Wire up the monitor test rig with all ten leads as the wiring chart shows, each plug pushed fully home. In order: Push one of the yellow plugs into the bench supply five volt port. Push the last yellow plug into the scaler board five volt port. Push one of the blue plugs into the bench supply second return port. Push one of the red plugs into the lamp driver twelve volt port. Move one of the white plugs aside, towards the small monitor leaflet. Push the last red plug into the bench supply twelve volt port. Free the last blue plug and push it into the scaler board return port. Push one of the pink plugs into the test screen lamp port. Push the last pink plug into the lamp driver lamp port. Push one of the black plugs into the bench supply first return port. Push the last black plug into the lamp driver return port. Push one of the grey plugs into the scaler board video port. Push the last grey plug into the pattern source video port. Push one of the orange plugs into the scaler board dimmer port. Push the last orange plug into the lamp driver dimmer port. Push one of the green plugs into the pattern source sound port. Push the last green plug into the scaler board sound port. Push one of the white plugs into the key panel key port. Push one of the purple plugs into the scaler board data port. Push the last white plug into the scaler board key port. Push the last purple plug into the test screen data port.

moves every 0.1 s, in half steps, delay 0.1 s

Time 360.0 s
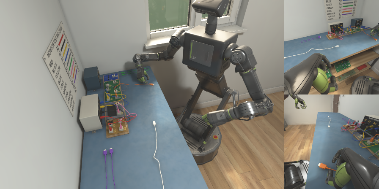C540 R495718547551585485471500404012t517528606i517567608m507543574r490540566l479539559e542689605 L579691414493586550599500514015t517474607i517432608m507456574r490460566l479461560e658688429

R535534485500508500500
R516528494
R504518498
R500510500
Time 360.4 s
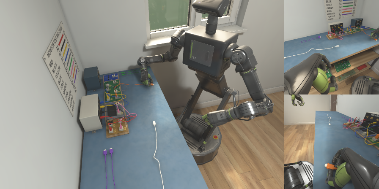C540 R501725545550585482467500406012t517528606i517567608m507543574r490540566l479539559e551692604 L579691414493586550599500514015t517474607i517432608m507456574r490460566l479461560e658688429

R498506499
hold
hold
hold
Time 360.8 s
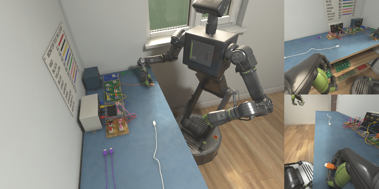C540 R501725545550585482467500406012t518527606i518566607m507543574r490540566l479539559e551692604 L579691414493586550599500514015t517474607i517432608m507456574r490460566l479461560e658688429

R499502502t500504500i501495500
R499500502i500495500
Rt500504500
Rt499503500i500495500
hold
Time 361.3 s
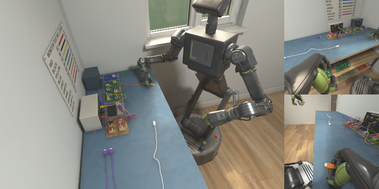C540 R500725545550585482467500406007t518531606i518562608m507543574r490540566l479539559e551692604 L579691414493586550599500514015t517474607i517432608m507456574r490460566l479461560e658688429

Rt500503500i501495500
Rt500503498i501496498m500500499r500500499
Rt501507496i502492496m500500497r500500497l500500498
Rt501511494i502489494l501500497
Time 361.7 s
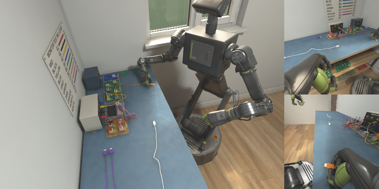C540 R500725545550585482467500406004t518532606i519559608m507543574r490540566l479539559e551692604 L579691414493586550599500514015t517474607i517432608m507456574r490460566l479461560e658688429

Rt500508497i501492496m500500497r500500497
Rm500500497r500500497l501501497
Rt500508496i501491495m500500497r500500497
Rt501510495i502490495m500500497r500500497l500500498
